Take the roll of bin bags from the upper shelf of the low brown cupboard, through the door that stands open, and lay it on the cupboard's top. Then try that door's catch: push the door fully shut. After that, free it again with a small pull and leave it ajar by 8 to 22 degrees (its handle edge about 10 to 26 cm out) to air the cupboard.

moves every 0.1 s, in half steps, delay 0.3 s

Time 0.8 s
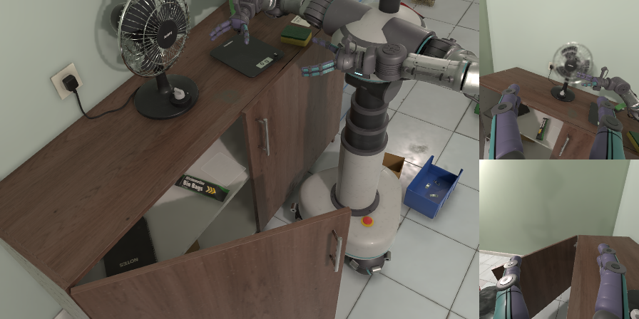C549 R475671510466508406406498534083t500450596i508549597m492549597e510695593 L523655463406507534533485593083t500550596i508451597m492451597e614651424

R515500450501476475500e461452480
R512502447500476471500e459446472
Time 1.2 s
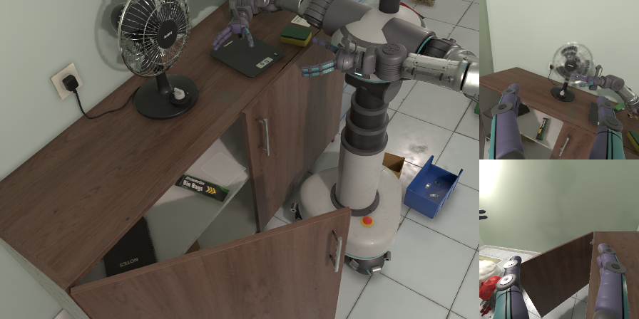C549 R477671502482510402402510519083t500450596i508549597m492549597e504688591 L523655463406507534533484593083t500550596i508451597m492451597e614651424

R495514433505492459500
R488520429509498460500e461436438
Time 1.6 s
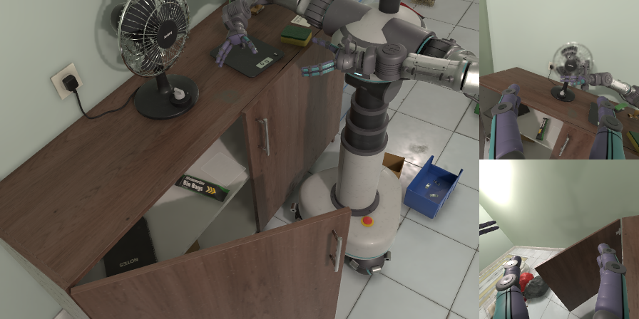C549 R479672489500513401406534504083t500450596i508549597m492549597e495676584 L523655463406507534533485593083t500550596i508451597m492451597e614651424

R465552429522524469500e479440412
R460560433526530474500
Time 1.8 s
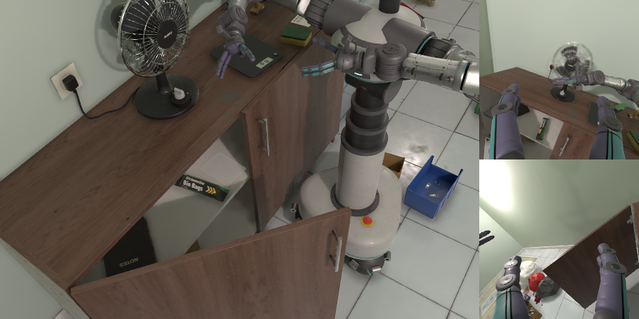C549 R478674481504516401412548504083t500450596i508549597m492549597e490669577 L523655463406507534533484593083t500550596i508451597m492451597e614651424

R459570439530536481500
R460574449534540488500e503458397
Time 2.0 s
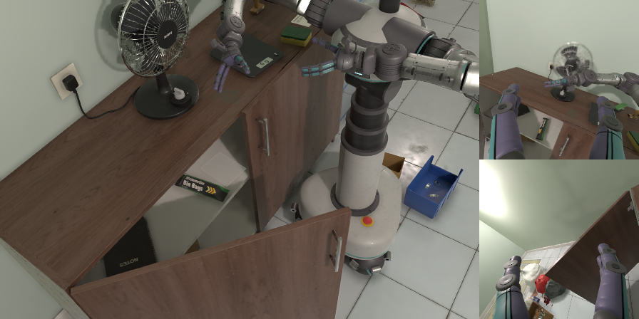C549 R475679473500522402420559513083t500450596i508549597m492549597e487662569 L523655463406507534533485593083t500550596i508451597m492451597e614651424

R461572459536542494500e510470397
R464570469537542500500e518478399
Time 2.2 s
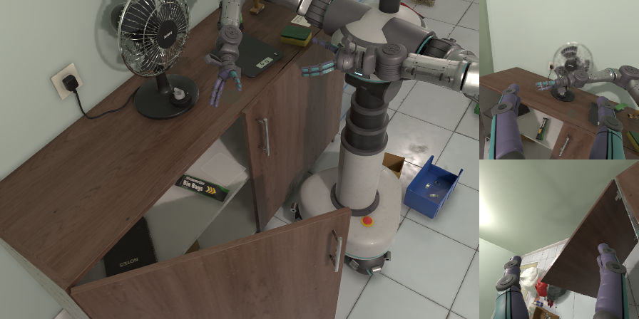C549 R470685466493531405429565527083t500450596i508549597m492549597e485657559 L523655463406507534533484593083t500550596i508451597m492451597e614651424

R469562478537542504500e527482400
R477554486536540508500e533488405
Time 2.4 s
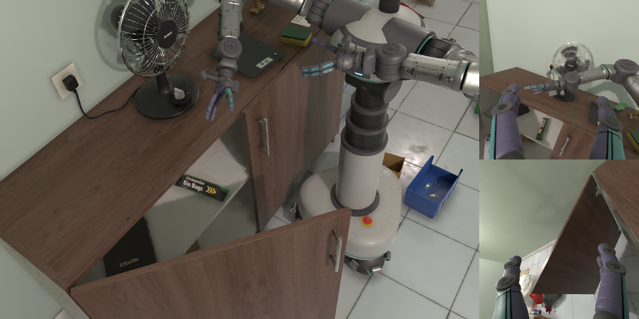C549 R466694460481543412437563545083t500450596i508549597m492549597e485652547 L523655463406507534533484593083t500550596i508451597m492451597e614651424

R485544490534536511500e537496412
R491538492531532512500e541502419
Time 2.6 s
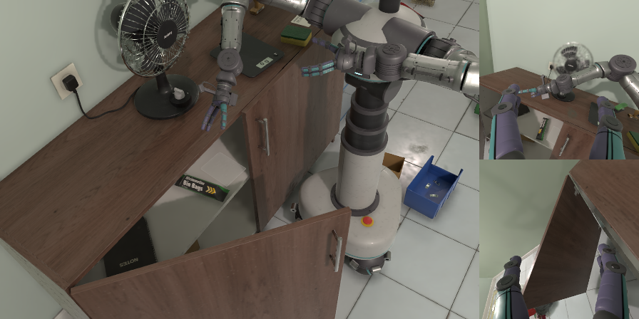C549 R461702457468555423446556563083t500450596i508549597m492549597e487650536 L523655463406507534533484593083t500550596i508451597m492451597e614651424

R498530494528528511500
R505522494524524510500
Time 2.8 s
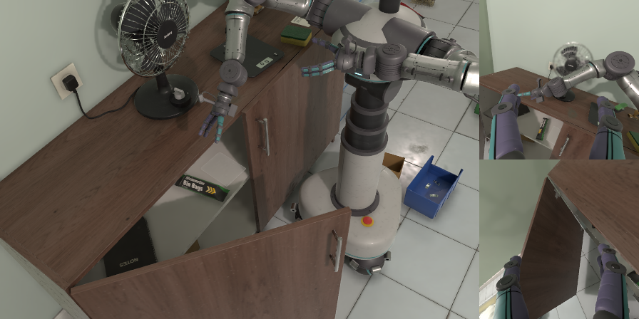C549 R458708455455563437455545577083t500450596i508549597m492549597e491648526 L523655463406507534533484593083t500550596i508451597m492451597e614651424

R511516495522522510500e540508445
R513512494519518509500e542508450
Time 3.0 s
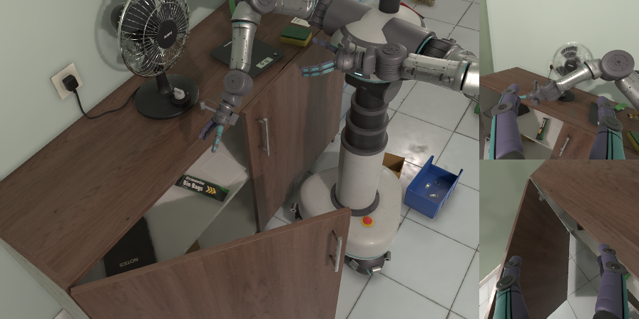C549 R457712455445568451463533587083t500450596i508549597m492549597e495649517 L523655463406507534533484593083t500550596i508451597m492451597e614651424

R517510493514514506500e534510461
R515508496512512505500e528510473
